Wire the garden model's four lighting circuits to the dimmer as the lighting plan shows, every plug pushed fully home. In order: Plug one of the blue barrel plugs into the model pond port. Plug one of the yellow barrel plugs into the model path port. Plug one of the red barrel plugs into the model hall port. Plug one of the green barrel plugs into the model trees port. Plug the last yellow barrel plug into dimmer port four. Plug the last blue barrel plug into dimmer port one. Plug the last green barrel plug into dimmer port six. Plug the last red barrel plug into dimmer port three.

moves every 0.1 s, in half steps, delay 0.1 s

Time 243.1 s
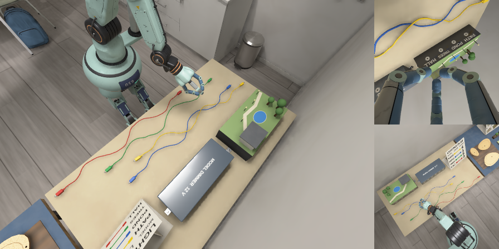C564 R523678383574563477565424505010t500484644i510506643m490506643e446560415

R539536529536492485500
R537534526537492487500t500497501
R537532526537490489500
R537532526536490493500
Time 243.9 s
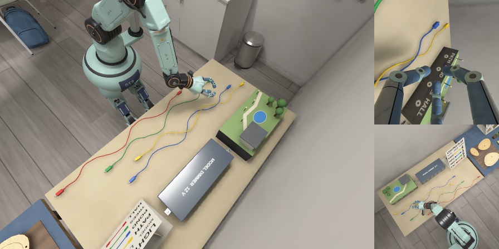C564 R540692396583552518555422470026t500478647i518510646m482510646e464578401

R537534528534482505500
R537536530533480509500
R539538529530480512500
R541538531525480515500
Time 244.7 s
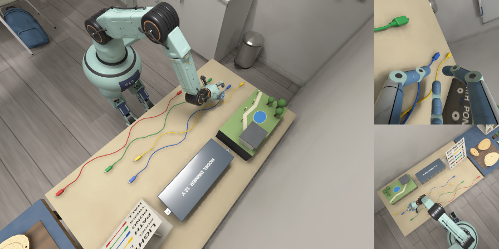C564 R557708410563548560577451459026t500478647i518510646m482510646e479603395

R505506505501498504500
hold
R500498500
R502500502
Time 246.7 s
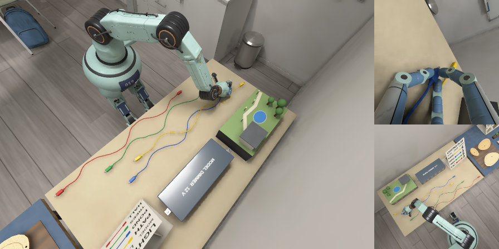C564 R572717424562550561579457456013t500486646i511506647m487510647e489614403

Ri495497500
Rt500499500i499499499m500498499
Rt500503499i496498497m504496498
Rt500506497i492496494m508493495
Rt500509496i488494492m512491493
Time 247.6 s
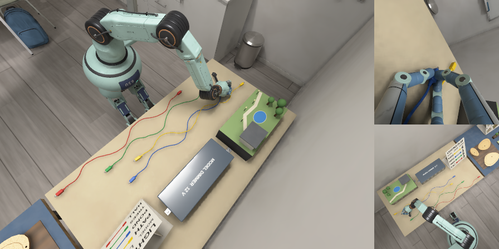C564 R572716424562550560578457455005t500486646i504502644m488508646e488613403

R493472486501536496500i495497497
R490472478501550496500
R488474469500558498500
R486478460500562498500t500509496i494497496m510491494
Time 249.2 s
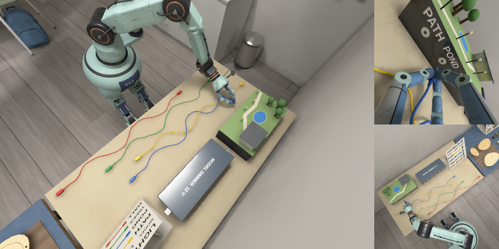C564 R572707393567543439457455422005t500487646i504502644m488508646e492602429

Rt500509495i497498498m508490494
hold
R500500498i497498498
R506502491498502500500
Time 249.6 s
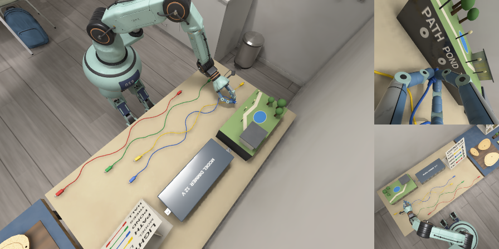C564 R572707393566543439457455422006t500486646i504502645m488508646e492603430

R513504484
R516506483498502498500
R514506482498502498500
R511504486498502498500
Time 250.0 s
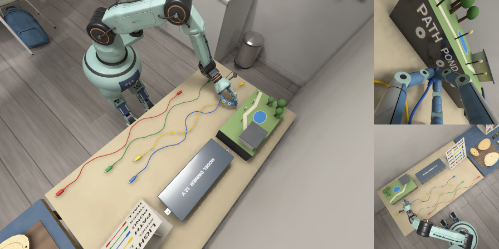C564 R575708390566541437455455423006t500486646i504502645m488508646e493605429

R510502490
R508502491
R508500491
R508500493
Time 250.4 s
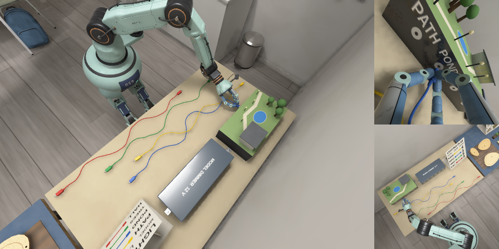C564 R577709387566540436454455424006t500486646i504502645m488508646e494607428

R507500495
R505500495t499512494m511489492
Rt499513493i495497497m512488491
Rt499514492i494496496m513487490
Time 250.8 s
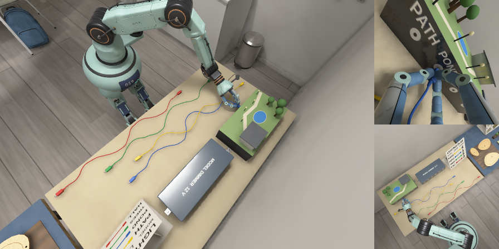C564 R578708387566540436454455424006t500486645i504502644m488508646e494608427

Rt499514493i494496497
Rt499516491i490494494m516485488
R506500493t499523485i481489486m525481479
R510500492t499525484i480488484m526480477
R510502490t499525484
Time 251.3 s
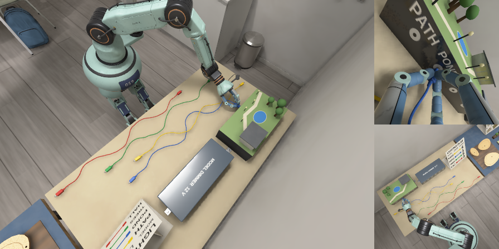C564 R578708387566540436454455424005t500487645i504501644m488508645e494608427

R511504488t499524484i481488485m526479477
R513504486
R513504486
hold
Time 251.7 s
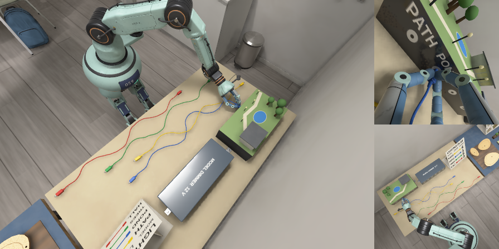C564 R579708385566540436454455424004t500487645i503501644m489508645e494609426

Rt500522487i475486478m527483479
hold
hold
R503504496t500511494i488493491m514490491
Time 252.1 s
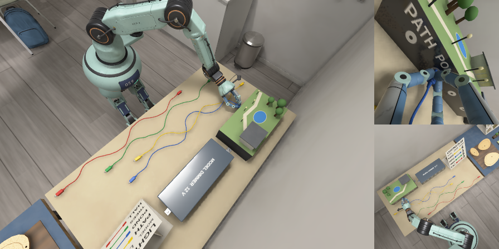C564 R580708385566540436454455424003t500487644i502501643m489509645e494608426

R498502500t500499500i501500501m499499500
R498500502t500498500i503501501m497500500
R498500502t500497500i505503501m496501500
R495496505t500494500i512508501m494502500
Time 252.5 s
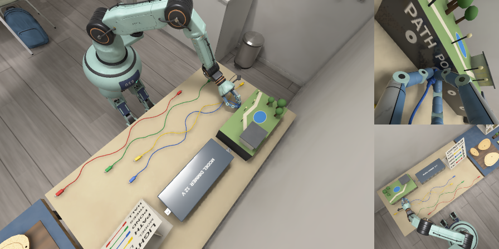C564 R579708385566540436454455424008t500484645i504501644m487509645e494608426

R490492508t500492501i513508502m494502501
R489488512t500495501m497501501
R491486514t500499501
R492486519498492502500i503502501m500500501
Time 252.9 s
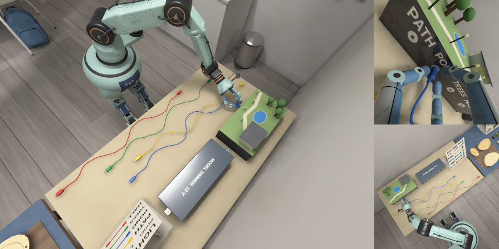C564 R577706388566540436454455424026t500477646i516509646m482511646e493606427

R493486525498480502500
R493490531500466502500m499500500
R497494536501452504500
R500500541501444506500
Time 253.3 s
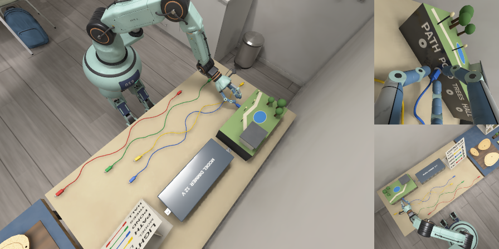C564 R576703394576541449470453417027t500478646i518510647m482511647e491601427

R503502546501440506500
R506506548501438504500
R508508549501438504500
R509512547501438506500
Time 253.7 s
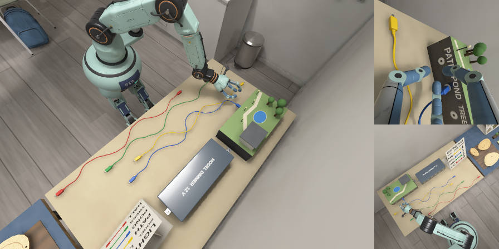C564 R578704405589544486509453412027t500478646i518511647m481511646e487597419

R510514541501438506500
R511514535501438506500
R512514531501438506500
R511516525501440504500
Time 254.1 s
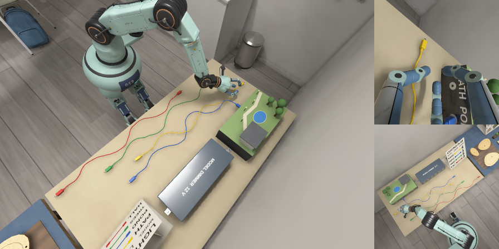C564 R580707415584548525548454426027t500478646i518511647m481511646e486600412

R510516519501446504500
R509516514501460504500
R508514510501474504500
R505508505500486502500
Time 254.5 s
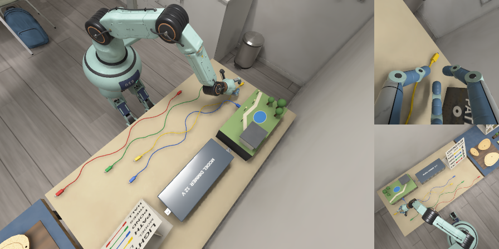C564 R582710420569550552572456446027t500478646i518511647m481511646e488609406

hold
hold
R512502511
R524504523502498500500
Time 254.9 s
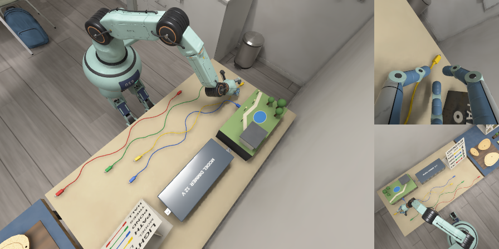C564 R582711421567551554574456449027t500478646i518511647m481511646e489612405

R532506531
R534510532500498498500
R531516529500498498500
R526520524
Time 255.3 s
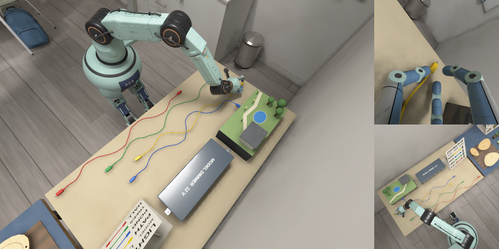C564 R589712427566550556575457450027t500478646i518511647m481511646e492616409

R517518516
R510516510t500504500i496498500m504498500
R505512503
R500510500t500504500i496497500m504498500
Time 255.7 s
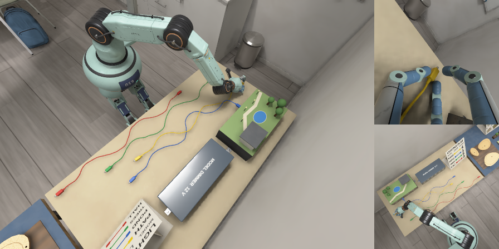C564 R593716430566550556575457450023t500480646i517510647m483510646e494622411

R498508500t500504500i496497500m504497500
R500506500t500504500i496497500m504497500
Rt500504500i495498500m504497500
Rt500499500i495498500m499499500
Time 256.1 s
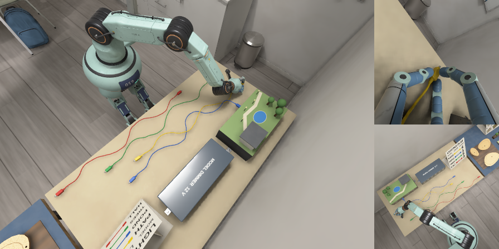C564 R592717430566550556575457450014t500485646i512507647m487509647e494623411

Ri495497500
Ri495497500
R500504500i495497500
Rt500502499i496498497m504496498
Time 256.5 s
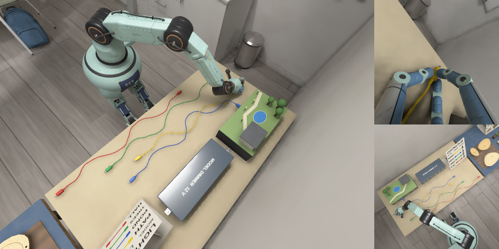C564 R593717430566550556575457450010t500485646i507504647m487509647e494623411

Rt500506498i493496495m509493496
Rt500508497i491495493m512492494
R500502500t500509496i489494492m512491493
R500496500t500511495i487492491m514489491
R498490500m514489490
R496482497500508500500t500509496i491494494m512490492
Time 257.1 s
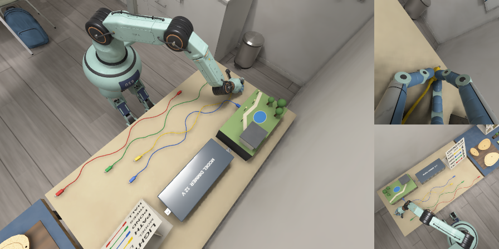C564 R592717430566550556575457450005t500486646i504502645m489508646e494622411

R495476495500520498500t500508496i494497496m510492494
R491472492500534498500
R486474487500546498500
R479474481501556496500m510491493
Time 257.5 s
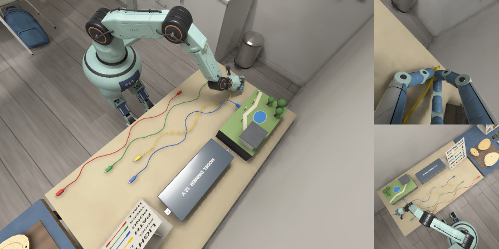C564 R591712428576549543564456437006t500486646i504502645m489508646e493615413

R477478475499560496500t500510495i492496495m512490492
R476482466498560498500t500512494i491495494m513489491
R478486459500560498500i490494493m514488490
R482492458501562496500
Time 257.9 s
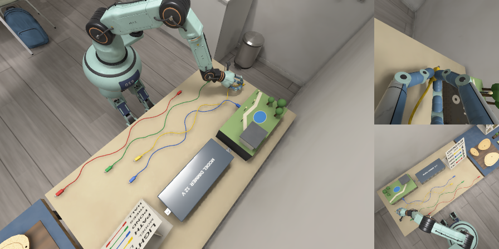C564 R587707421588547507531455416005t500486646i504502645m489508646e490603420

R488496459499562496500i490495494
R498500461498562498500
R505502464499562496500
R510504471499560496500
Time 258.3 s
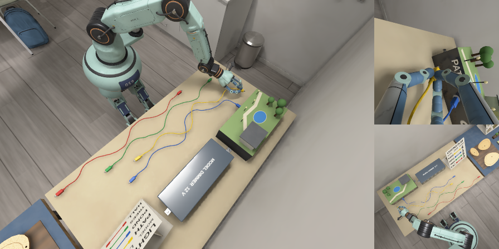C564 R585706411584545468490455411005t500486646i504502645m489508646e491601428

R514504480498556498500
R515504487498542498500t500513493i492495494
R512504490498528498500
R508500493t500511494i494497496m511489492
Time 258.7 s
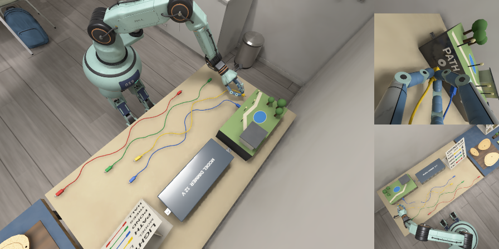C564 R587707406569543441460455420005t500486646i504502645m489508646e495608437

Rt500509495i497498498m508490494
hold
Rm509489494
R502500498500502500500
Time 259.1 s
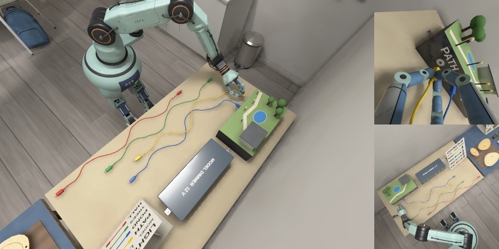C564 R587707405567543439457455422006t500486646i504502645m489508646e496610438

R507504495500504498500
R510506492498506498500
R510504490
R510502492500502500500
